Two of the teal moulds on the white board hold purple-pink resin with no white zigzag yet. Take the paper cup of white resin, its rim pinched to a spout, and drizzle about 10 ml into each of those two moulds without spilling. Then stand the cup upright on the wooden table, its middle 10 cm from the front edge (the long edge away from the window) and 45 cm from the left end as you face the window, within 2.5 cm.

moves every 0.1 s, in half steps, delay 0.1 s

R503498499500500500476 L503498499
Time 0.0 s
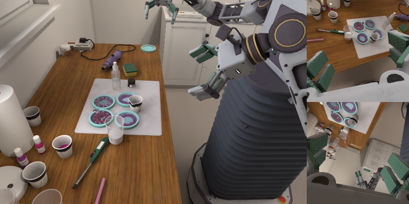C539 R510576495487567427599513495112e599589569 L531574370433566534509461592112e615607297

R501502492
R495512481501502498500
R488528461503504499500
R482544439505506498500
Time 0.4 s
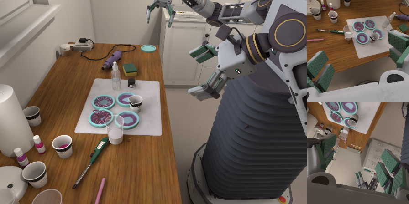C539 R509580491487568428599512493088e597590567 L531574370433566534509462592112e615607297

R477556425506508496500
R473562419508508497500
R473562418508508497500
R475564418507510494500
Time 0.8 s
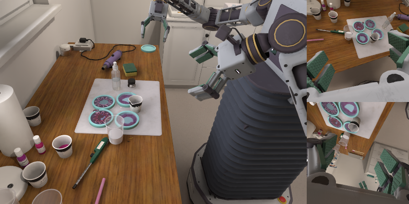C539 R503593474486572432599509489088e589596560 L531574370433566534509462592112e615607297

R475564418507512494500
R475566418509512495500
R474566420510512498500
R474568422510512496500
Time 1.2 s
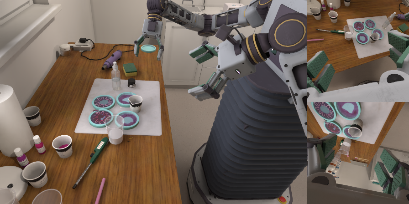C539 R497608456484577438598505481088e580601549 L531574370433566534509462592112e615607297

R475570425509512493500
R476574427509514493500
R479570435510514496500e472524437
R484564446510514496500
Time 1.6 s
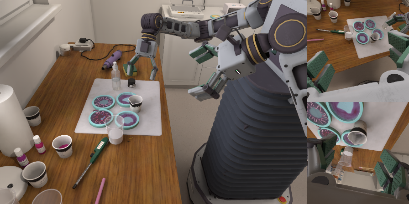C539 R491624440483582445596502472088e573606536 L531574370433566534509462592112e615607297

R488552461509512495500
R492534477506508496500
R497516492
R501504498
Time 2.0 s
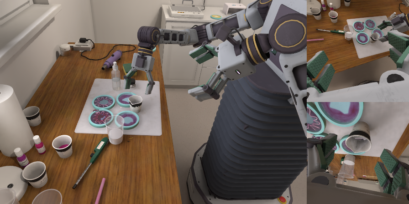C539 R488633433483585450594500467088e570607530 L531574370433566534509461592112e615607297

hold
hold
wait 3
R502494505
hold
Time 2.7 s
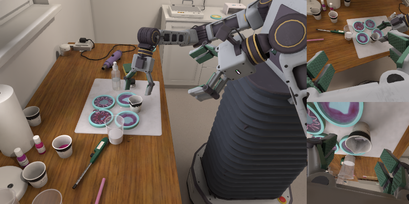C539 R489633434482585450594500467088e570608530 L531574370433566534509461592112e615607297

hold
hold
R499504493
R493514486
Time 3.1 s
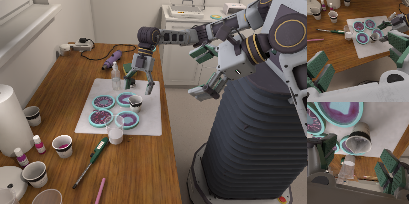C539 R488633433482585450594500467088e570608529 L531574370433566534509461592112e615607297

R489528478
R491538475
R493540475
R495530481500500500490
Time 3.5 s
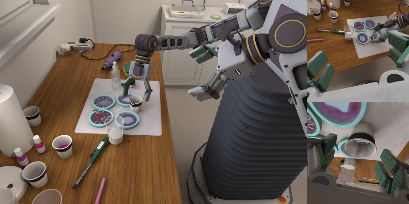C539 R486641428483585450594500467088e569609524 L531574370433566534509461592112e615607297

R498518488
R500510494
hold
hold
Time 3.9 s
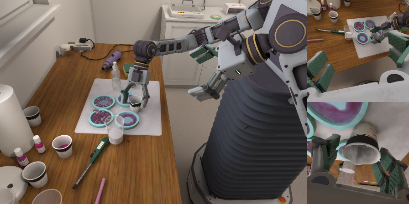C539 R485645426483585450594500467078e569610522 L531574370433566534509461592112e615607297

R501496503499500502474
hold
hold
hold
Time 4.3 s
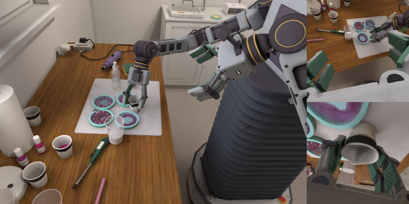C539 R485644426482585450594500467056e569610522 L531574370433566534509461592112e615607297

hold
hold
R501488503
R500474506501500498500
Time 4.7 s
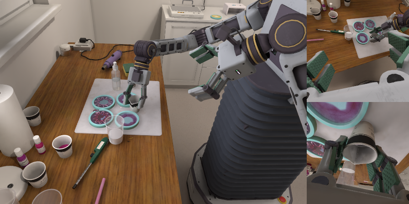C539 R485644426482585450594500467053e569610523 L531574370433566534509461592112e615607297

R496456520505496498500
R493448534512492496500
R490456541522488494500
R489470543527484492500
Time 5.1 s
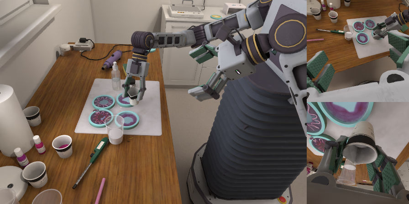C539 R483635432487590457596500472053e564603523 L531574370433566534509461592112e615607297

R490482541531482493500
R490488539531482493500
R488492539531482493500
R489494537532484496500
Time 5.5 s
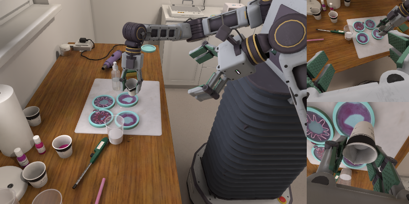C539 R480633441497597478599500485053e558594519 L531574370433566534509461592112e615607297

R491498533532484496500
R492502529531482498500
R492504525530482500500
R493506523532484500500
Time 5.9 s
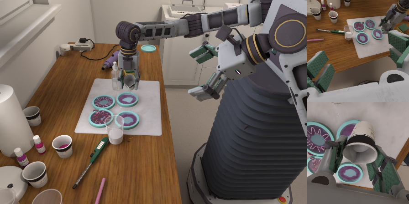C539 R478634447500600501600500498053e553588513 L531574370433566534509461592112e615607297

R494508519532482500500
R496510516532482502500
R496512509531484504500
R498512506529484503500e496498462
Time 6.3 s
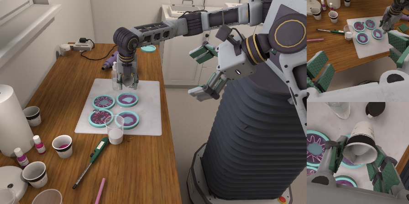C539 R477637450497597525599500511053e551584506 L531574370433566534509461592112e615607297

R498508504523486503500
R501506503516492504500
R501500503507496503500
hold
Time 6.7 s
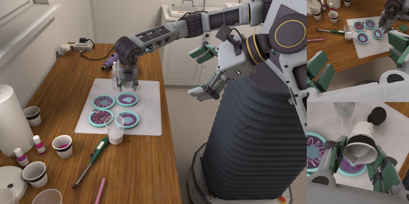C539 R476639450493593536598500518053e550584502 L531574370433566534509461592112e615607297

hold
hold
hold
hold
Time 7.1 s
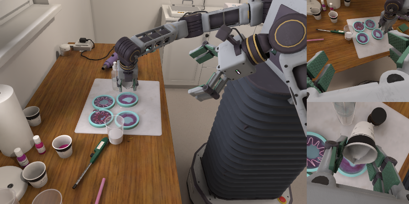C539 R476639450493593536598500518053e550584502 L531574370433566534509461592112e615607297

R504498500
hold
hold
hold
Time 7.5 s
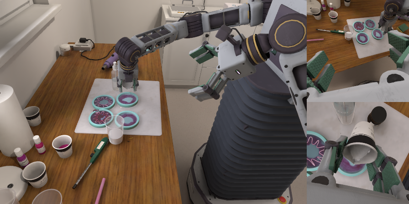C539 R476639450493593536598500518053e550584502 L531574370433566534509461592112e615607297

hold
hold
hold
hold
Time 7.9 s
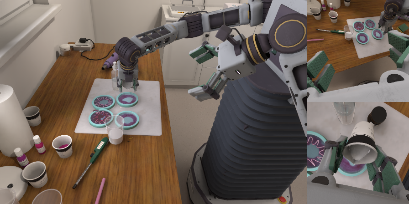C539 R476639450493593536598500518053e550584502 L531574370433566534509461592112e615607297

hold
hold
hold
hold
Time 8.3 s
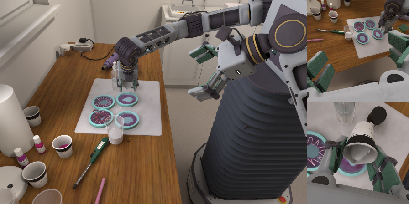C539 R476639450493593536598500518053e550584502 L531574370433566534509461592112e615607297

hold
hold
hold
hold
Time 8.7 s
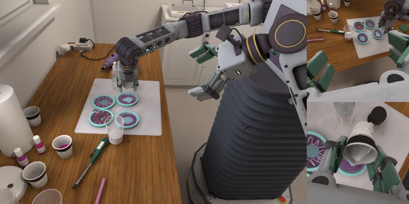C539 R476639450493593536598500518053e550584502 L531574370433566534509461592112e615607297

hold
hold
hold
hold
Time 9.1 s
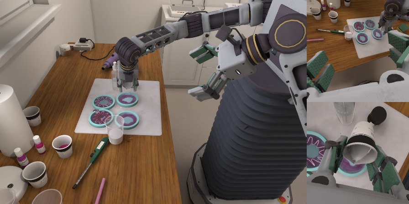C539 R476639450493593536598500518053e550584502 L531574370433566534509461592112e615607297

hold
hold
hold
hold
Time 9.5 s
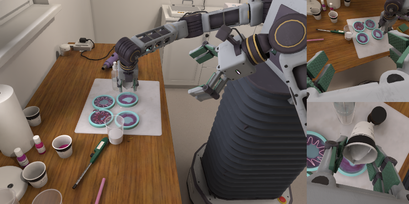C539 R476639450493593536598500518053e550584502 L531574370433566534509461592112e615607297

hold
R503508499510500502500
R503516497519500506500
R510514498521498507500
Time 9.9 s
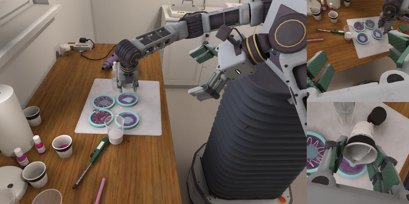C539 R476641449492590543598500518053e550584499 L531574370433566534509461592112e615607297

R515506500522498505500e497494471
R515502500522500505500e494484467
R510500498520500504500e496484464
R501498498514500503500e497494464
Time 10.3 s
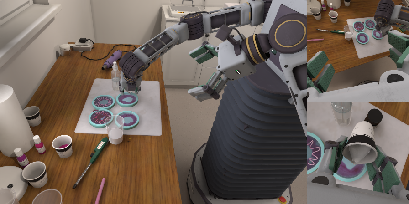C539 R479643449489582556598501519053e549582493 L531574370433566534509461592112e615607297

R493496497506500500500
R488496497
R486496497502500501500
R486496497
